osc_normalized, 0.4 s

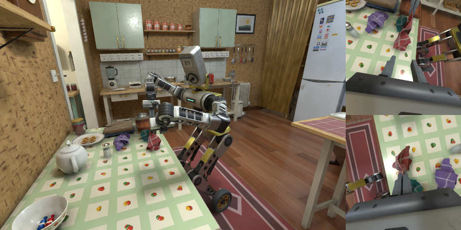R 443 43 921, 17 39 -90, 97 -21 10, 2. L 493 272 936, -15 -71 -69, -98 20 0, 42. Base. Camera 796 983 1268, -45 -84 -31, -87 48 -4

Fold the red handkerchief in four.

[0.038, 0.158, 0.341, -0.089, -0.102, -0.009, 1.00, 0.010, 0.054, -0.023, -0.133, 0.031, 0.003, 0.25, 0.000, 0.000, 0.000]
